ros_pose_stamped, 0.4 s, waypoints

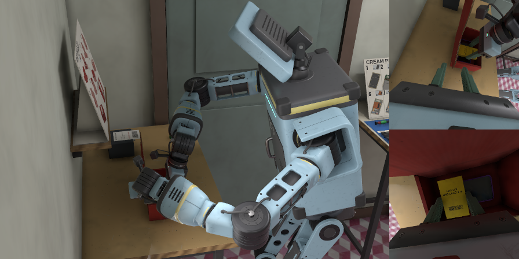R 478 17 71, 30 2 -95, 12 -99 1, 54. L 536 166 183, 6 -71 -70, -99 -13 4, 36. Base. Camera 452 1344 1089, -5 -87 -50, -100 5 0
right_pose: {position: {x: 0.4781, y: 0.0171, z: 0.0711}, orientation: {x: -0.987, y: -0.060, z: -0.152, w: 0.003}}
right_gripper: {position: 0.0539}
left_pose: {position: {x: 0.5365, y: 0.1661, z: 0.1832}, orientation: {x: 0.698, y: -0.602, z: 0.278, w: 0.271}}
left_gripper: {position: 0.0360}
base: {forward: 0.0000, left: 0.0000, turn_left: 0.000}

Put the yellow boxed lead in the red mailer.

right_pose: {position: {x: 0.4788, y: 0.0170, z: 0.0342}, orientation: {x: -0.987, y: -0.060, z: -0.152, w: 0.003}}
right_gripper: {position: 0.0689}
left_pose: {position: {x: 0.5366, y: 0.1662, z: 0.1838}, orientation: {x: 0.697, y: -0.602, z: 0.279, w: 0.271}}
base: {forward: 0.0000, left: -0.0001, turn_left: 0.000}
